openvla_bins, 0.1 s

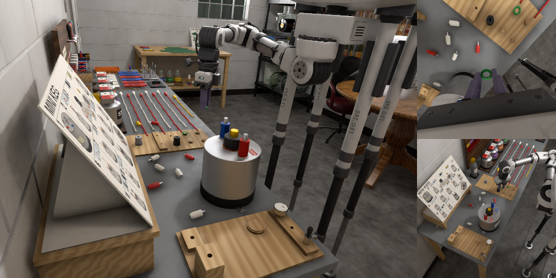R -13 -121 951, -8 90 43, 33 -39 86, 24. Base. Camera 518, 7 -90 -43

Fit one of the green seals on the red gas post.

135 128 112 128 125 125 34 128 128 128
